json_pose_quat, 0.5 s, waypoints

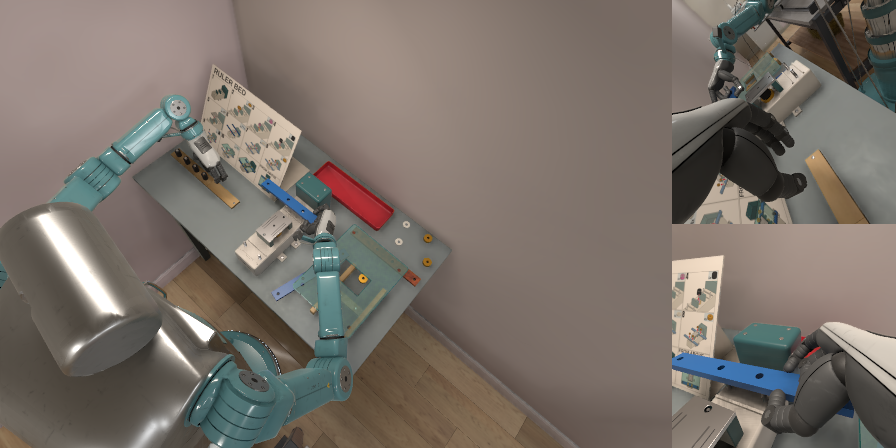R 558 -69 109, 16 71 -68, 99 -15 8, 15, tips 17 26 107, 17 67 108, 6 45 62. L 519 254 135, 0 0 -100, 20 98 0, 34, tips 15 -22 124, 24 -72 125, 6 -72 125. Base. Camera 111 -334 1120, 41 16 -90, 49 -87 7
{"right": {"position": [0.558, -0.069, 0.109], "rotation": [0.231, -0.687, -0.608, -0.324], "gripper": 0.015, "thumb": [0.017, 0.026, 0.107], "index": [0.017, 0.067, 0.108], "middle": [0.006, 0.045, 0.062]}, "left": {"position": [0.519, 0.254, 0.135], "rotation": [0.002, -0.101, -0.995, 0.000], "gripper": 0.034, "thumb": [0.015, -0.022, 0.124], "index": [0.024, -0.072, 0.125], "middle": [0.006, -0.072, 0.125]}, "base": [0.000, 0.000, 0.000]}

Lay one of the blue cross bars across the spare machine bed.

{"right": {"position": [0.558, -0.070, 0.097], "rotation": [0.235, -0.680, -0.601, -0.347], "gripper": 0.000, "thumb": [0.020, 0.049, 0.096], "index": [0.022, 0.045, 0.094]}, "left": {"gripper": 0.035}}
